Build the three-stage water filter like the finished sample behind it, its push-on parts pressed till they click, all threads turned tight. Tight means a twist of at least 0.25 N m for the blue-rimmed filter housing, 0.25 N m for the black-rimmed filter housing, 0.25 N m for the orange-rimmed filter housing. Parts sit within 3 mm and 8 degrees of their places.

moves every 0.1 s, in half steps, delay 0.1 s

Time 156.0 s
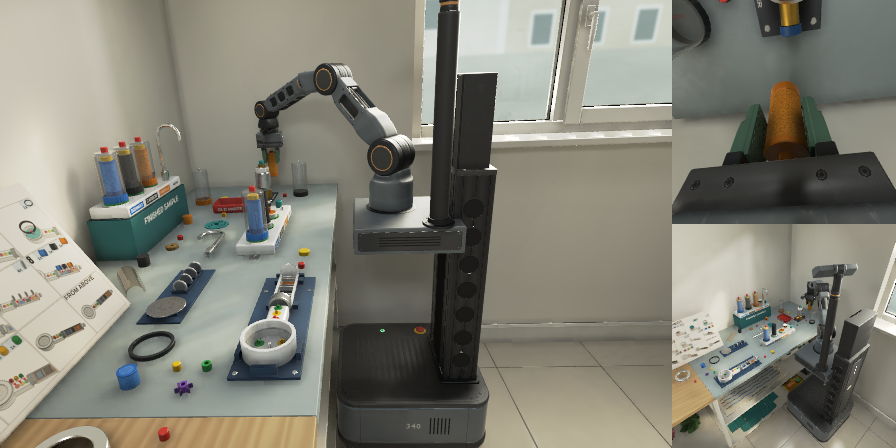C521 R438578639500600501400500495037e502505590

R512398420498470499500
R512402416498468499500
R513422404500460500500
R514446391500450500500
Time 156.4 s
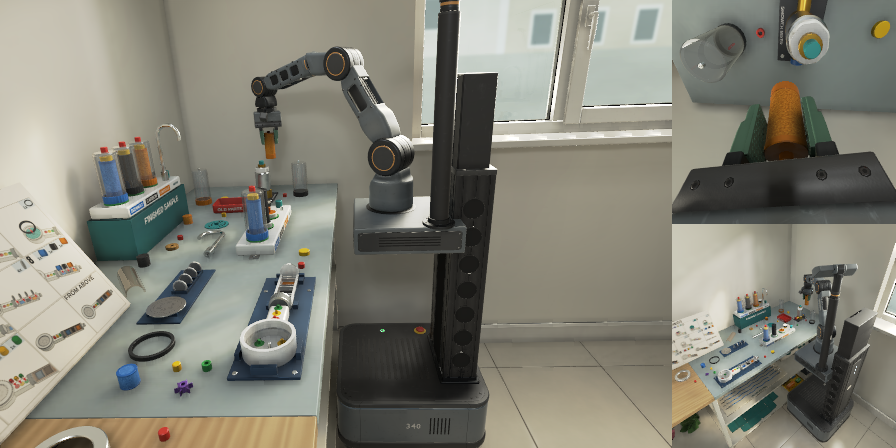C521 R441558622500600501404500473037e510494578

R516480380498444499500
R516506376498438499500
R516524376498436499500
R516528376500434500500
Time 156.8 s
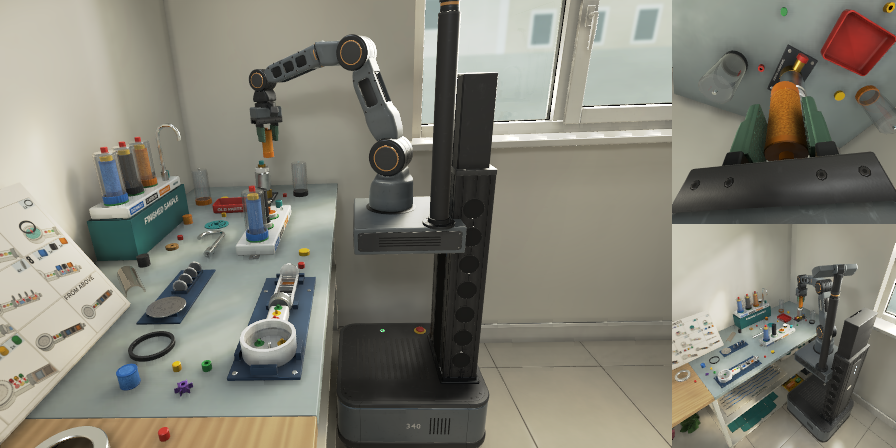C521 R444555597500600500422500437037e520488567

R517530379500432500500
R517530379498432499500
R517530379498432499500
R515530377500432500500
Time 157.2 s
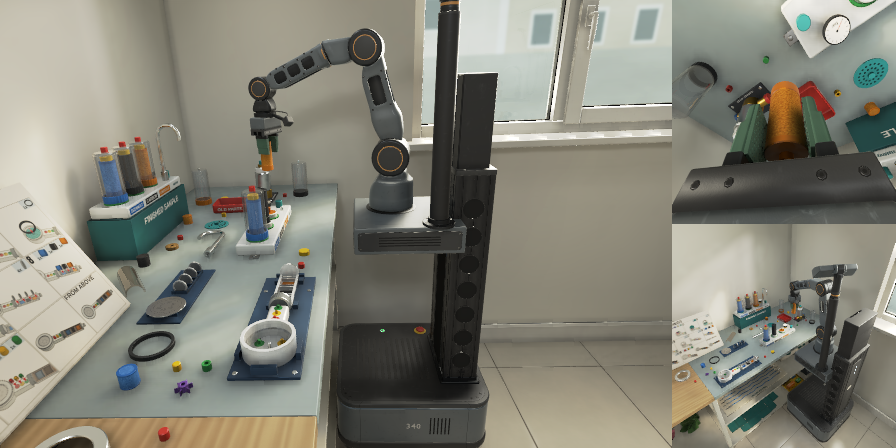C521 R448561572500600500460500408037e527485560

R516532376500434500500
R516534380498438499500
R514542395498448499500
R511550415498460499500
